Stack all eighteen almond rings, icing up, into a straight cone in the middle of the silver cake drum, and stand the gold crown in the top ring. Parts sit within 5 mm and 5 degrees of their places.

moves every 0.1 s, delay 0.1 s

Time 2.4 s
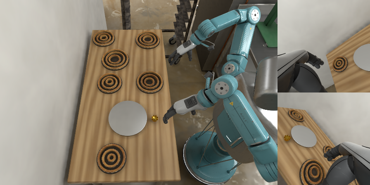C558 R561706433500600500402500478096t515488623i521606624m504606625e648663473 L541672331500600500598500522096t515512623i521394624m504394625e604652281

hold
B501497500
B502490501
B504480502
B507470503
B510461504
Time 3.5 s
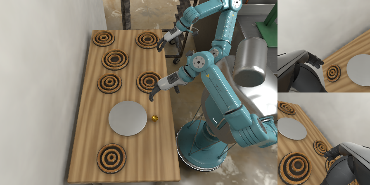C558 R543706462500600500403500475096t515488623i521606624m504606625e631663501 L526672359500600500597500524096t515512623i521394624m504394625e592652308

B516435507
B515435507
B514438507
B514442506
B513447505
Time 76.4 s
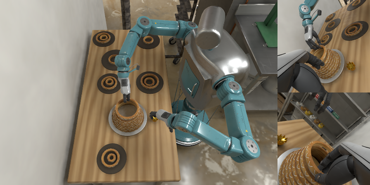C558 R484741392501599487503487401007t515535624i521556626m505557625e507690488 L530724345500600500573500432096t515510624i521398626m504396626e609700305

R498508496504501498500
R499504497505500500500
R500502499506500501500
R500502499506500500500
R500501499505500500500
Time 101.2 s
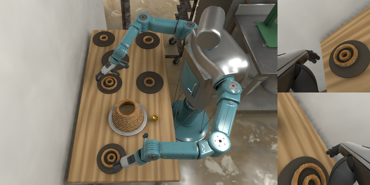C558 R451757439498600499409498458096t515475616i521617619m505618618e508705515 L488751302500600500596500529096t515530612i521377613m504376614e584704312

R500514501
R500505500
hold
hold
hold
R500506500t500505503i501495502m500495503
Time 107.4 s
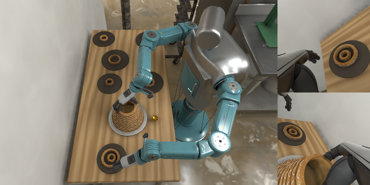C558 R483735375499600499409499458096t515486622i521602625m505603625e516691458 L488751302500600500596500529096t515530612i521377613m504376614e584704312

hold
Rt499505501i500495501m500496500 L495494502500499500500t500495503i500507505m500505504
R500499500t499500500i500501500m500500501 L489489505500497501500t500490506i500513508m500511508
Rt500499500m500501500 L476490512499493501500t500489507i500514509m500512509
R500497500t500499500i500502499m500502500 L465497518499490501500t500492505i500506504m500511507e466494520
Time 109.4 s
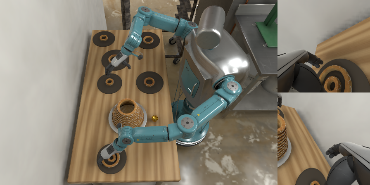C558 R470725432499600499409498458096t515479618i521615619m505616620e509689511 L461764315498600499585502552096t515514622i521392623m504392624e556709334

R487514554
R487514554
R487517554
R487519553
R488522552
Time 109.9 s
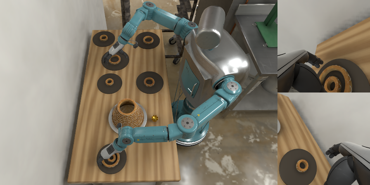C558 R464733460499600499409499458096t515479618i521615619m505616620e517696534 L461764315498600499585502552096t515514622i521392623m504392624e556710334

R488524550e522510530
R489527549
R489531546500500501500
R490536543
R491540535
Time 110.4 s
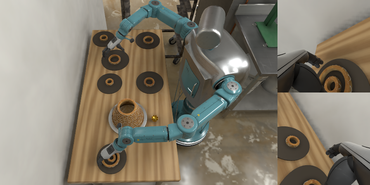C558 R458747485498600499409498458096t515479618i521615619m505616620e528702550 L462764315498600499585502552096t515514622i521392623m504392624e556710334

R494542527
R497536516
R498526507
R499513502
R500505500
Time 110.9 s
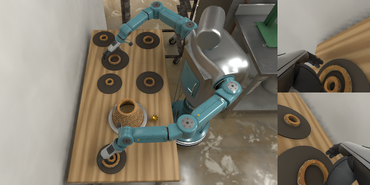C558 R456765495498600499409498458096t515479618i521615619m505616620e533708554 L461764315498600499585502552096t515514622i521392623m504392624e556710334

hold
hold
hold
L500507499500499500500
L500513499
L500515499
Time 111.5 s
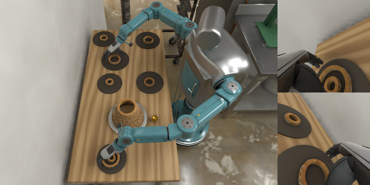C558 R456765495498600499409498458096t515479618i521615619m505616620e533708554 L461765315498600499585502553096t515514622i521392623m504392624e556710335

L499512500
L500507500
hold
hold
hold
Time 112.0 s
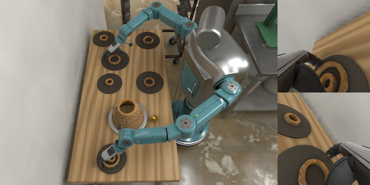C558 R456765495498600499409498458096t515479618i521615619m505616620e533708554 L462770315498600499585502553096t515514622i521392623m504392624e555713336

Lt500495502i500505502m500503501
Lt500493502i500507502m500505501
hold
Lt500497501i500504501m500505501
Li500501500m500505500
Lm500505500
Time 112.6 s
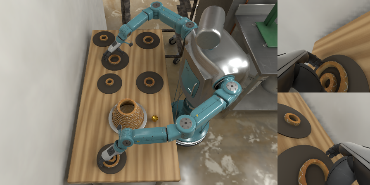C558 R456765495498600499409498458096t515479618i521615619m505616620e533708554 L461770315498600499585502553096t515510624i521398625m504397626e555713336

Lt500497501i500502501m500499500
Lt500491502i500505501m499500500
Lt500486503i500509502m500502500
Lt500484503i500510502m500505500
L500499500
L500491500i499511502
L500482501m500505501
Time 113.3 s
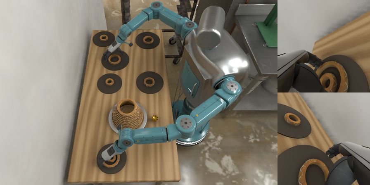C558 R456765495498600499409498458096t515479618i521615619m505616620e533708554 L462770315498600499585502553094t515508624i521399625m504398625e555713336

L503473508
L506468516e509479487
L509463525500500499500e510475488
L512460532e510475490
L513458537e508476493
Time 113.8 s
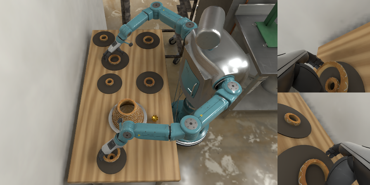C558 R456765495498600499409498458096t515479618i521615619m505616620e533708554 L464756321498600499585502553094t515508624i521399625m504399626e558704331

L514458537e506477496
L514459538e505478499
L514460539e501478503
L515465543e499479506
L516471547
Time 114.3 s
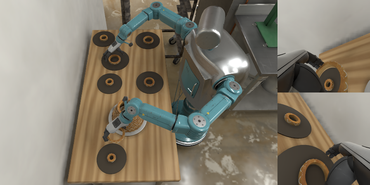C558 R456765495498600499409498458096t515479618i521615619m505616620e533708554 L471735340498600499585502553094t515508624i521399625m504399626e562692329

L517481551
L518490552
L518498551
L517503547e491495513
L512508534e493497510
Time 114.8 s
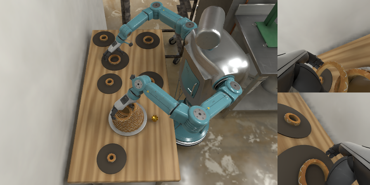C558 R456765495498600499409498458096t515479618i521615619m505616620e533708554 L480726366498600499585502553094t515508624i521399625m504399626e559686334

Re499497499 L507511520e494500506
L503509509
hold
hold
hold
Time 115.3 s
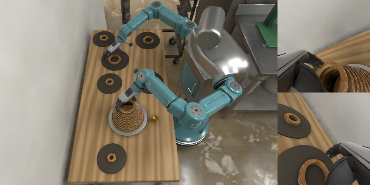C558 R456765495498600499409498458096t515479618i521615619m505616620e533707554 L484730376499600499585502553094t515508624i521399625m504399626e557686337

hold
R500504500t500505503i500496503m500493504 L499503500
R500509501501501499500t500510505i500491506m500488505 L499506500
R499512501t500510505i500489506 L499506500
R499510500t500505502i500493503m500495502 L500504500
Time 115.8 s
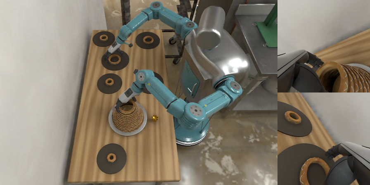C558 R456768496499600500409499459096t515484621i521610622m505608624e532708554 L484731376499600499585501553094t515508624i521399625m504399626e557686337

R500505500t500502502i500496502m500498501 L500502500
Ri500501500m500499500
Rt500506502i500497501m500496500
Rt500503501i500501500m499500500
Ri500499500
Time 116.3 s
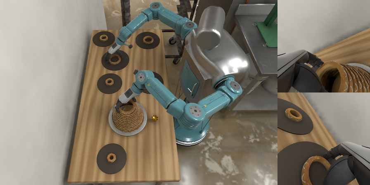C558 R456770496499600500409499459096t515491624i521603625m505603625e532709553 L483732376499600499585501553094t515508624i521399625m504399626e556687337

Rm500501500 Lt499493501i500505501m501502500
Rt500499500 L500499500t501500500i500501500m500501500
Lt500501500i500499500m500499500
Lt500501500i500498500m500498500
L500494500t500501500i500498500m500497500
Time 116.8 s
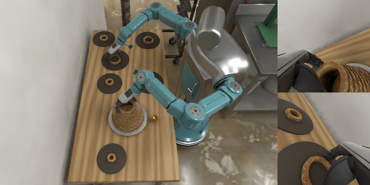C558 R456770496499600500409499459096t515490624i521600626m504604625e532709553 L483732376499600499585501553096t515510624i521398625m504398626e556687337

L500485500t500502499i500498499m500497500
L505479497500502500500t500505498i500495498m500495499
L512479492500504500500t500504498
L524484484500508500500
L536491476500512499500m500498499e536498464
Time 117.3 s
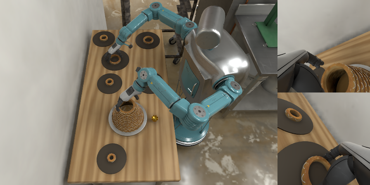C558 R456770496499600500409499459096t515490624i521600626m504604625e532709553 L487724374499600499587502550096t515514622i521395624m504392625e559684335

L545500470501514499500e546506457
L548507468501515499500e553512457
L547514469501516499500e555517462
L546519470500515499500
L544525471500514499500
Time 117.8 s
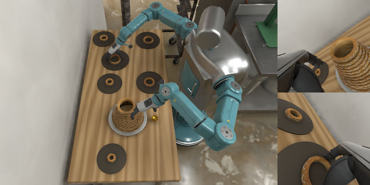C558 R456769496499600500409499459096t515490624i521600626m504604625e532709553 L510726359499600500597501525096t515514622i521394624m504391624e582688315

R500501500 L541531473501513499500
L535536477501512499500i500498499
L529542481500509499500
L520540487500506499500
L510532493
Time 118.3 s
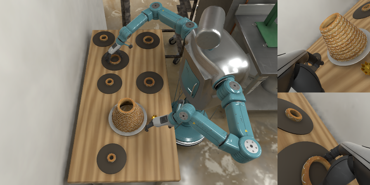C558 R456770496499600500409499459096t515490624i521600626m504604625e532709553 L528744346500600500600500505096t515514622i521395625m504391624e611700305

L503520498500501500500
L500509500
hold
hold
Rt500503500i500502499m500497500
Rt500506501i500500499m500495500
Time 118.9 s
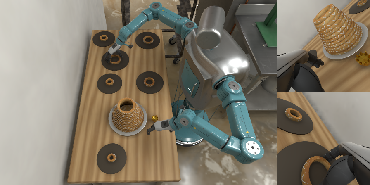C558 R456770496499600500409499459096t515490624i521600626m504604625e532709553 L530751345500600500600500504096t515514622i521396625m504391624e615703305

Rm500495500
Rm500495500
Rt500498500i501507498m500495500
Rm500495500
Rm500495500
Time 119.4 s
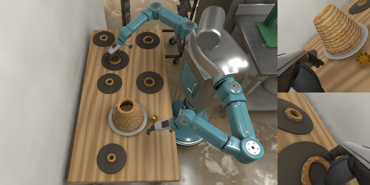C558 R456770496499600500409499459089t515493624i521599626m504596625e532709553 L530751345500600500600500504096t515514622i521396625m504391624e615703305

Rt500501500i500502499m500499500
Rt500508502i500497501m500499500
Rt500513503i500494502m500498500
R500498500t500513503i500495501m500496500
R500491500t500510502m500494500
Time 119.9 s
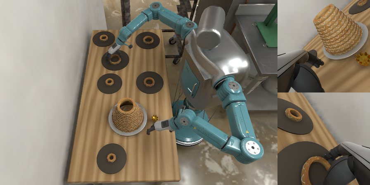C558 R456770496499600500409499459086t515496625i521597627m504595625e532709553 L530751345500600500600500504096t515514622i521396625m504391624e615703305

R500483498i500496501m500493500
R502478490m500492500
R505476479
R509476464
R511476454
